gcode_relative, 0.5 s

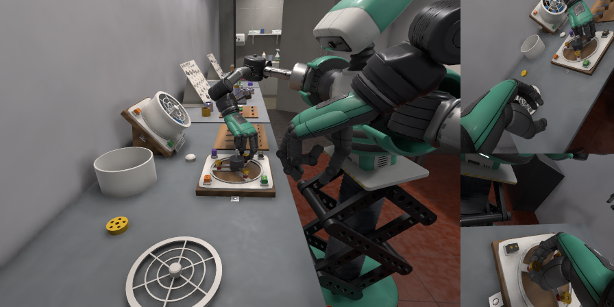R 403 -18 905, -1 1 -100, -55 84 1, 14, tips 13 32 124, 24 58 125, 6 62 125, -10 43 56, -22 42 51. L 365 356 1049, 0 -1 -100, -82 58 0, 24, tips 15 -27 124, 24 -67 125, 6 -66 125, -10 -41 66, -21 -39 60. Camera 523 656 1237, -9 -90 -43, -99 11 -1

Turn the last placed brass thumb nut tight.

T1 G91 G1 X0.0 Y0.2 Z0.0 A0.0 B0.0 C0.0 S24.6
T1 M100 (thumb) 0.2 -7.0 0.3
T1 M100 (index) -0.3 10.0 0.5
T1 M100 (middle) 0.2 6.9 0.0
T1 M100 (ring) 0.1 0.5 2.8
T1 M100 (little) -0.3 -0.9 3.0
T2 G91 G1 X0.1 Y-0.2 Z0.0 A0.0 B0.0 C0.0 S24.3
